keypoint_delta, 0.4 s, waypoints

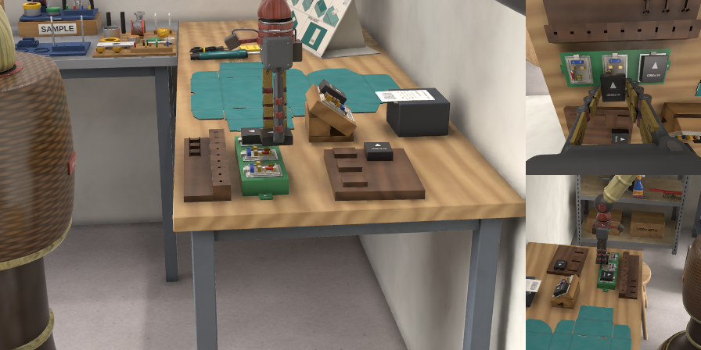R 22 513 1577, 1 100 0, -9 0 100, 49. Base. Camera 603, 0 36 93, 100 1 0

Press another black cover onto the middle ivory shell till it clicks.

R489501505498500509500500491 B500500500
